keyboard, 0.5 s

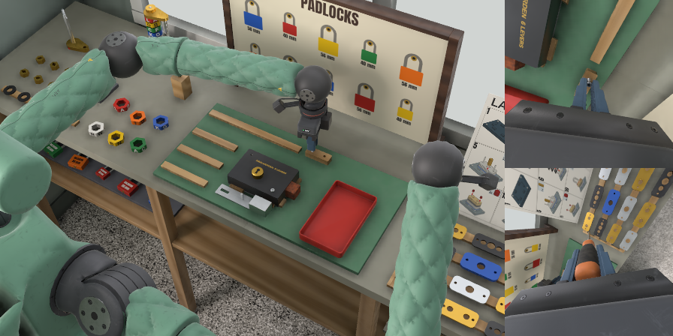R 311 1080 815, 24 90 36, 5 36 -93, 29. L 77 1304 1172, 0 100 0, 33 0 94, 9. Camera 1361, -5 76 64, 100 6 0

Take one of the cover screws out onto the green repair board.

R> x28 L> f11 x9
